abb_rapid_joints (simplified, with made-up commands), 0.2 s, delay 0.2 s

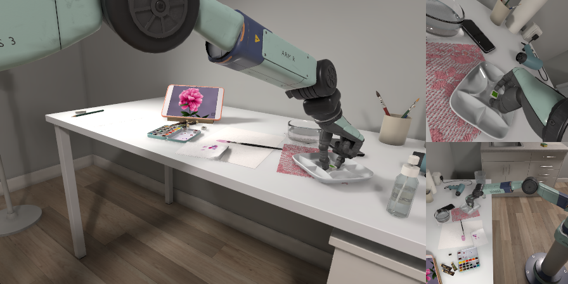R joints -19 76 16 31 -34 40 28, 801 327 764, 0 0 -100, 99 16 0, 12, tips 15 29 124, 15 66 125, 6 45 63, -10 42 56, -22 42 51. Camera 390 -219 1019, 18 93 -33, 98 -17 4
MoveAbsJ [-19.4,75.9,16.2,30.9,-33.6,40.1,28.3], v10, fine, tool0;
g_MoveTo 11.6;
Set_thumb [14.9,28.7,124.4];
Set_index [15.2,65.7,125.3];
Set_middle [6.1,45.0,62.6];
Set_ring [-10.3,41.8,56.2];
Set_little [-21.9,41.5,51.3];

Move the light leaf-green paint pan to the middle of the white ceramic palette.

MoveAbsJ [-18.8,69.3,16.8,33.8,-32.4,43.8,27.1], v200, fine, tool0;
g_MoveTo 11.0;
Set_thumb [15.0,27.9,124.4];
Set_index [15.3,64.6,125.3];
Set_middle [6.1,45.0,67.8];
Set_ring [-10.3,40.5,62.6];
Set_little [-21.9,40.5,55.3];
